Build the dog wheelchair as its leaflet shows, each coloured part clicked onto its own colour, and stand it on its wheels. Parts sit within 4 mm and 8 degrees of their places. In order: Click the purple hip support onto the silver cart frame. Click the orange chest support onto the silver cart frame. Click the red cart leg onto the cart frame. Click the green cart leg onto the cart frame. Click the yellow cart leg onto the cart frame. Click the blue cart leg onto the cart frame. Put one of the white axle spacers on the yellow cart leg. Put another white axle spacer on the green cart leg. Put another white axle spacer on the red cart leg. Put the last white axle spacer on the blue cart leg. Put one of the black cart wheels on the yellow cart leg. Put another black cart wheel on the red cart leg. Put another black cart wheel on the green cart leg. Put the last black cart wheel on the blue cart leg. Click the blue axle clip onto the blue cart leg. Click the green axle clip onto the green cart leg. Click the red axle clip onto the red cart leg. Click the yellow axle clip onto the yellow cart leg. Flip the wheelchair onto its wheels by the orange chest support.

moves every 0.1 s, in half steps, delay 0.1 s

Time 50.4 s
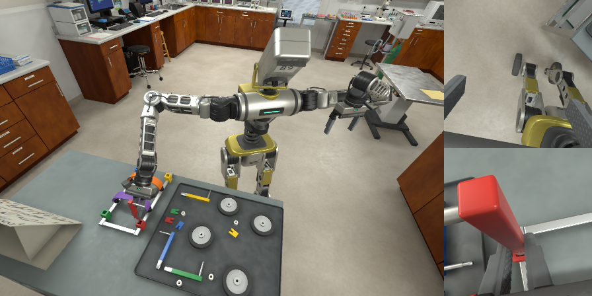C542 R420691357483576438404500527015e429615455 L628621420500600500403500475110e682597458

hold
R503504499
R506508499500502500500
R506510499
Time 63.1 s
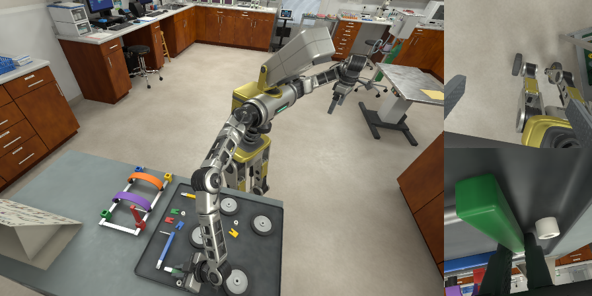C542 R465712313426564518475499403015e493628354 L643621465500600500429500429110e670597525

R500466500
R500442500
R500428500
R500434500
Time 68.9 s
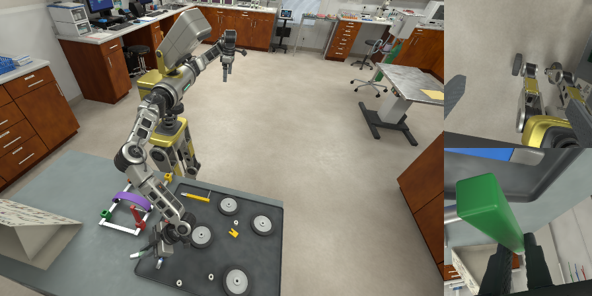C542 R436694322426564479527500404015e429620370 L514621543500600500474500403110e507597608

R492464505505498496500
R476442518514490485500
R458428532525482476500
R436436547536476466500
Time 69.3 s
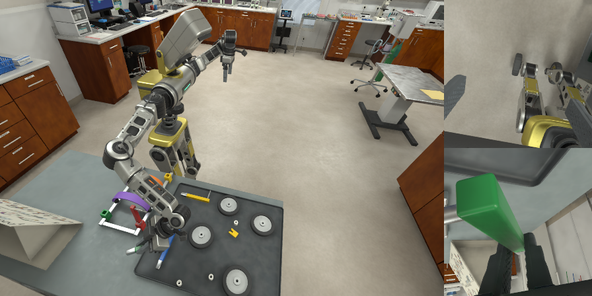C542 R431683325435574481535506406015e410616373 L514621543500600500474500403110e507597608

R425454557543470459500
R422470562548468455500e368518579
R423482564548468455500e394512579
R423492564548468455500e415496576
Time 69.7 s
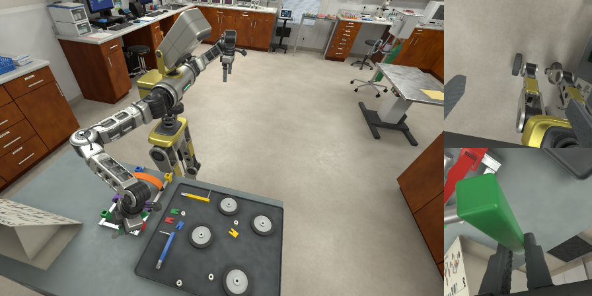C542 R415676338466594498560520422015e381618390 L514621543500600500474500403110e507597608

R422498566548468455500e435486568
R422504566548468455500e450476558
R422510566548466455500e468464542 Le499500502
R422520566548466455500e485464524
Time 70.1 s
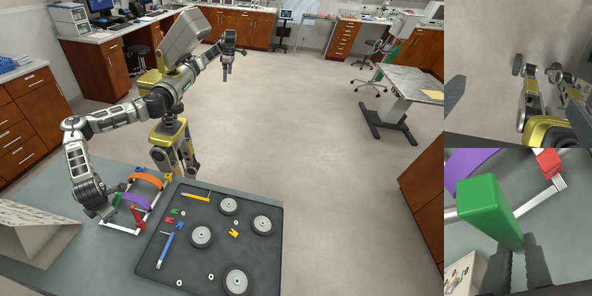C542 R397676353497596529583519447015e370613402 L514621543500600500474500403110e507597608

R423528567548468455500e500480500
R429544562543470459500e513496480
R440558549534474465500e521520468
R462554530521484478500
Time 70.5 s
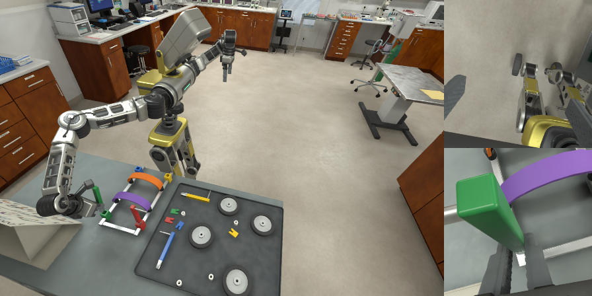C542 R382686366515580558595504470015e372613400 L514621543500600500474500403110e507597608

R482540512508492491500
R495520504
R500506500500498500500
hold
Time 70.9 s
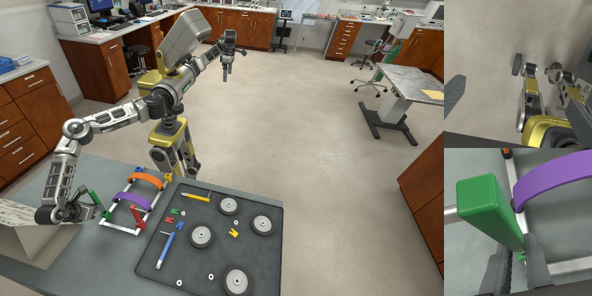C542 R380691367516577562596501474015e373616398 L514621543500600500474500403110e507597608

hold
R503504499
R504508500
R504510500
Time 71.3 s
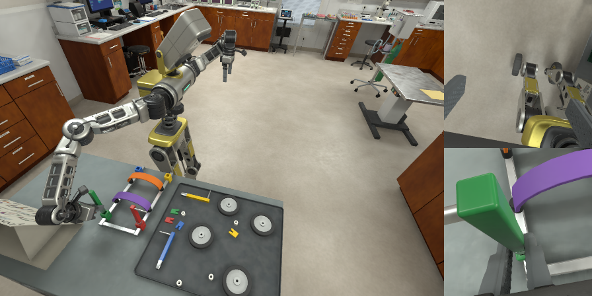C542 R380692367516577562597501474015e374617398 L514621543500600500474500403110e507597608

R503512499
R500512500
R498510499
R498506499
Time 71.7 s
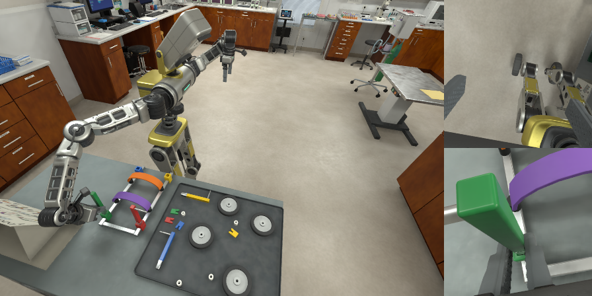C542 R380694367516577562597501474015e374618397 L514621543500600500474500403110e507597607

hold
hold
hold
R500508500
R500516500
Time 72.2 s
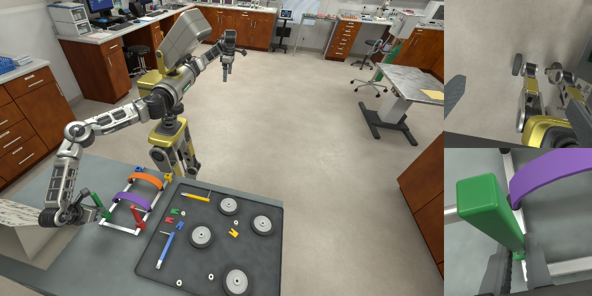C542 R380695367516577562596501474015e374619397 L514621543500600500474500403110e507597608

R500520500
R500518500
R500518500
R500520500
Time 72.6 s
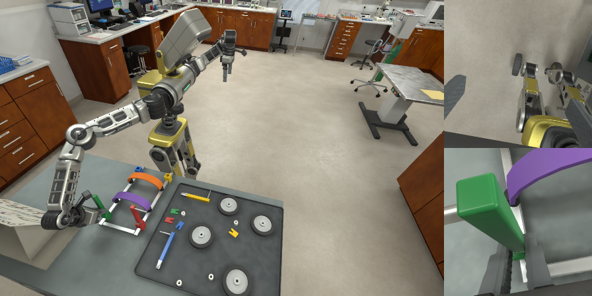C542 R380699367516577562597500474015e375621396 L514621543500600500474500403110e507597608

R500520500
R500524500
hold
hold
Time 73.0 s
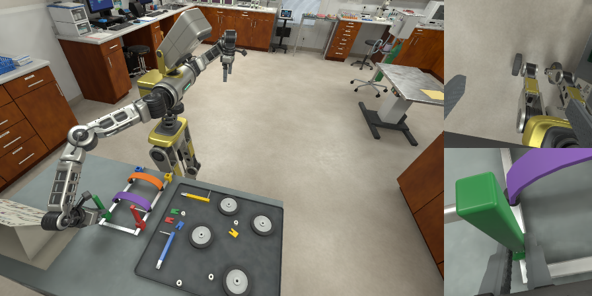C542 R380699367517576563597500474015e376622395 L514621543500600500474500403110e507597608

R500516500
R500508500
R500498500
R500492500
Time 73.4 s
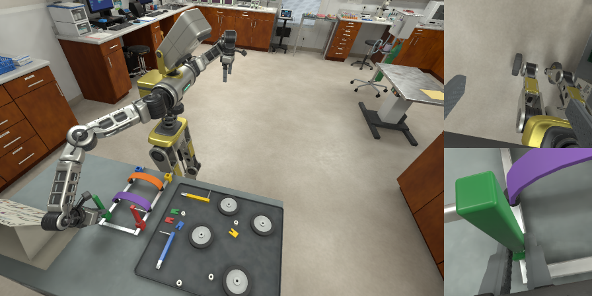C542 R380699367517576563597500474015e376622396 L514621543500600500474500403110e507597608

R500490500
hold
hold
hold
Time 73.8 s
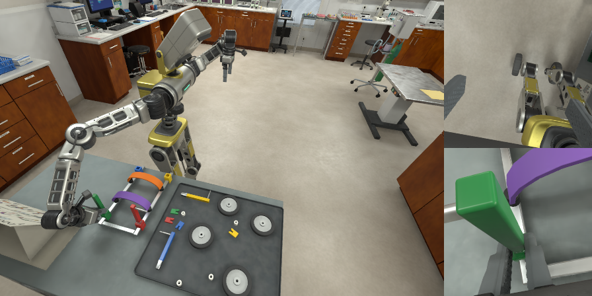C542 R380698367516577562597501474015e375620396 L514621543500600500474500403110e507597607

R501502498
R501506498
R500506500
R500502500498500499517
hold
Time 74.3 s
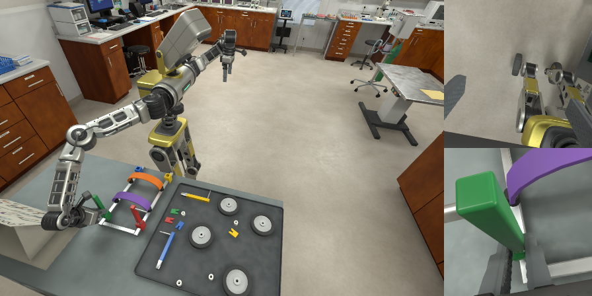C542 R380699367517576563597500474018e376621396 L514621543500600500474500403110e507597607

hold
hold
R499500497
R498488489
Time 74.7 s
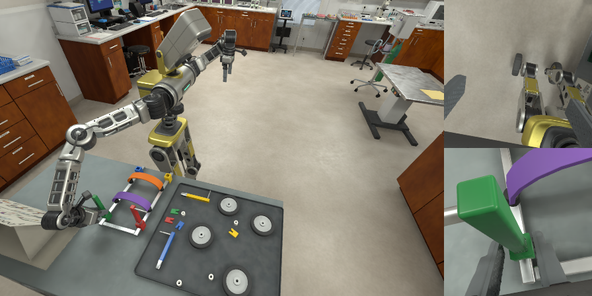C542 R380699367517577562597500474032e375621396 L514621543500600500474500403110e507597607

R494470480
R492440476
R492412476499494502506e499458497
R494390484494480501500e491438511
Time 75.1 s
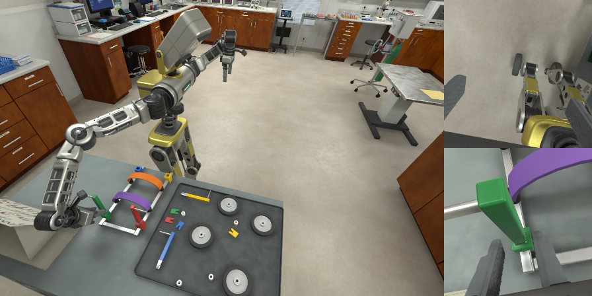C542 R379687362515577562597500476038e376615394 L514621543500600500474500403110e507597608

R496380495490466501500
R500384500484448502500e494396527
R505400496481436500500e513380525
R515422491481430497500e517398525
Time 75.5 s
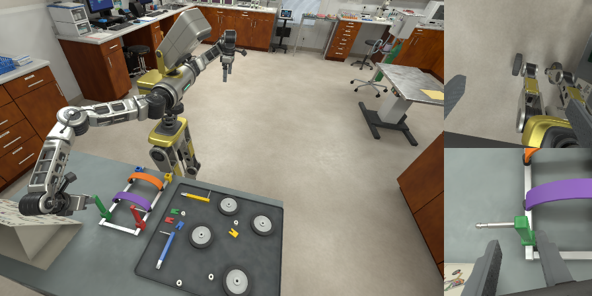C542 R379663361494584554599500511038e376594400 L514621543500600500474500403110e507597608

R523440486482428495500
R532454483482428491500
R539464480482430488500
R551472480483430486500
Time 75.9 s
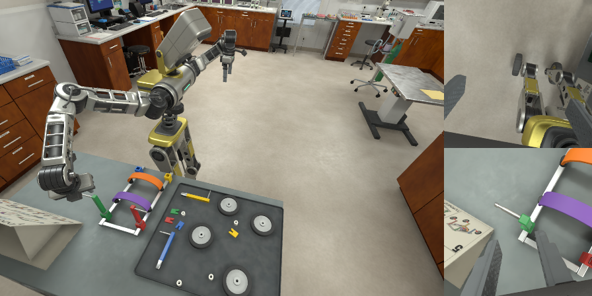C542 R384652358477591535583500556038e376583406 L514621543500600500474500403110e507597608

R561476482486430484500e486504517
R569480485490430482500e482522510
R576484489491432480500e485524505
R584488495492432478500e492520497
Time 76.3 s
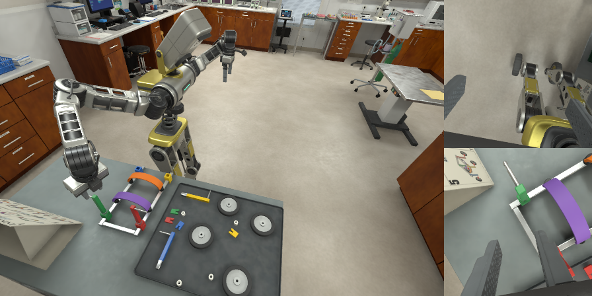C542 R398647354476596512543500590038e373586409 L514621543500600500474500403110e507597608

R590490501495430478500e495520492
R593492510500430478500e497524486
R595494519501430479500e501528479
R597498527504430479500e505532474
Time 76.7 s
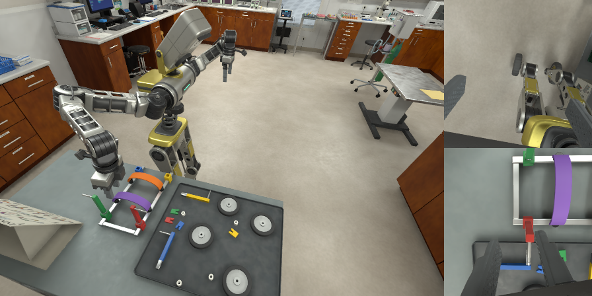C542 R418645356489599499491500600038e372591406 L514621543500600500474500403110e507597608

R596500536509430479500
R592500542510430480500
R587502549512430482500
R583504556515432484500e527516462
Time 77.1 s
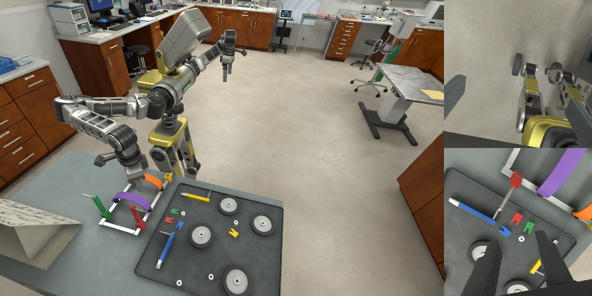C542 R439645364504600503441500581038e376597399 L514621543500600500474500403110e507597608

R577506562519432486500
R568510565520430487500
R559512564521430490500
R549514565522430492500
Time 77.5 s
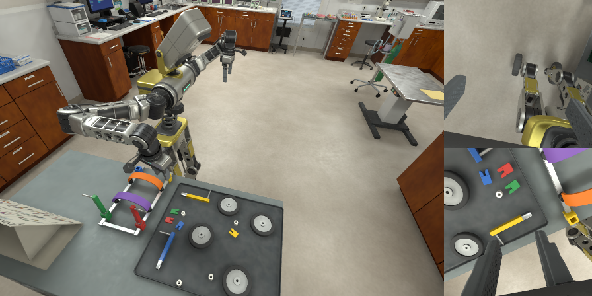C542 R455646377508598520408500540038e384601389 L514621543500600500474500403110e507597608

R541516565522430495500
R532520561522430500500
R526526555522430502500
R519530548523430505500
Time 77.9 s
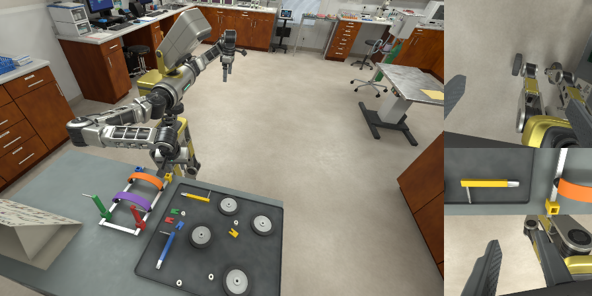C542 R463650391495593537401500487038e396606379 L514621543500600500474500403110e507597608

R514534540521430509500
R508542531520430510500
R508552522517432514500
R507566512516432515500
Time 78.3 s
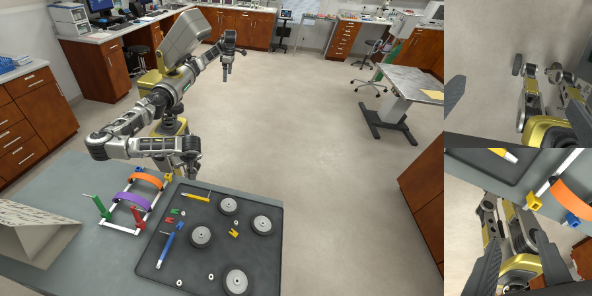C542 R466659399467585541421500438038e414613372 L514621543500600500474500403110e507597608

R507580500514432516500
R508602491509438515500e584550495
R510616488507446514500
R509612489505464508500
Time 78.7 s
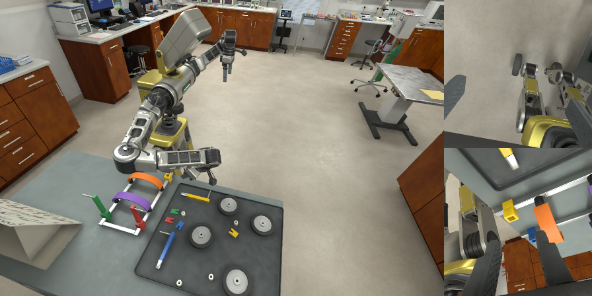C542 R467678399440576526459500409038e433625371 L514621543500600500474500403110e507597608

R504594493502480504500
R502554497
R501518498498498499500
hold
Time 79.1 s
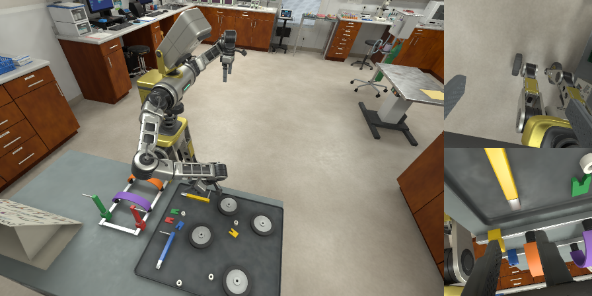C542 R468695397434573519472500404038e438630372 L514621543500600500474500403110e507597608

hold
R500498500500500500500
R500502500
R502524501500498500500
R501544498
